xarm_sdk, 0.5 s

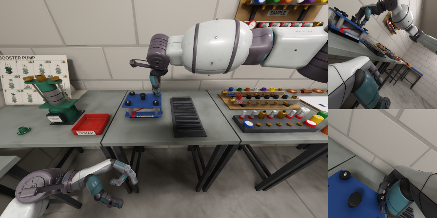R 808 26 937, 2 1 -100, 100 1 2, 17, tips 14 39 152, 35 76 154, 8 77 154. L 395 120 796, -46 -81 -36, -84 53 -14, 28, tips 22 -24 153, 22 -92 154, 9 -54 93. Base. Head -1 37. Camera 268 -2 1229, 79 -2 -61, -3 -100 0
right.set_servo_cartesian([807.8, 26.1, 936.8, 178.6, -0.6, 90.5])
right.set_gripper_position(124)
right.move_thumb(14.2, 39.1, 151.8)
right.move_index(34.5, 76.5, 154.1)
right.move_middle(8.2, 77.2, 154.4)
left.set_servo_cartesian([394.7, 120.3, 795.6, -158.7, -67.6, -142.3])
left.set_gripper_position(203)
left.move_thumb(21.8, -24.1, 153.1)
left.move_index(21.9, -91.8, 154.1)
left.move_middle(8.7, -54.2, 92.8)
base.move(0.0, 0.0, 0.0)
head.move(-1.4, 37.5)

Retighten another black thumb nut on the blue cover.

right.set_servo_cartesian([808.2, 26.1, 935.2, 178.3, 0.3, 44.7])
right.set_gripper_position(0)
right.move_thumb(29.5, 64.5, 143.4)
right.move_index(31.4, 63.6, 149.1)
right.move_middle(8.6, 65.6, 149.4)
left.set_servo_cartesian([395.0, 120.3, 795.1, -158.7, -67.6, -142.2])
left.move_thumb(21.7, -24.8, 153.1)
left.move_index(21.9, -91.5, 154.1)
left.move_middle(8.6, -54.2, 92.2)
base.move(-0.1, -0.1, -0.1)
